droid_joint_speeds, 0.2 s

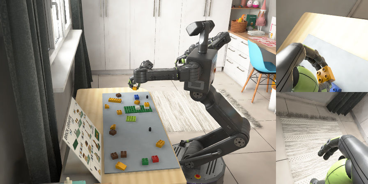R joints 52 119 -78 114 88 -27 17, 301 -557 90, 0 2 -100, 97 -24 -1, 50, tips 15 14 124, 24 79 125, 6 79 126, -10 40 66, -21 39 60. L joints 86 28 -95 109 48 -83 88, 496 51 85, -1 1 -100, -100 -5 0, 26, tips 15 -26 124, 23 -67 126, 6 -67 125, -10 -41 57, -21 -41 52. Torso joints 305. Base. Camera -280 1856 911, 35 -84 -40, -92 -39 1

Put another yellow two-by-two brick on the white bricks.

[0.00, 0.00, 0.00, -0.01, 0.01, 0.00, -0.01, 0.49, 0.000, 0.000, 0.000, 0.000, 0.000, 0.000, 0.000, 0.000, 0.000, 0.000, 0.000, 0.000, 0.000, 0.000, 0.000, 0.10, 0.64, 0.07, 0.52, 0.12, 0.43, -0.71, 0.89, 0.000, 0.006, 0.000, 0.005, -0.005, 0.000, -0.004, -0.009, 0.001, -0.005, -0.003, -0.002, -0.002, -0.006, -0.005, 0.000, 0.000, 0.000, 0.00]
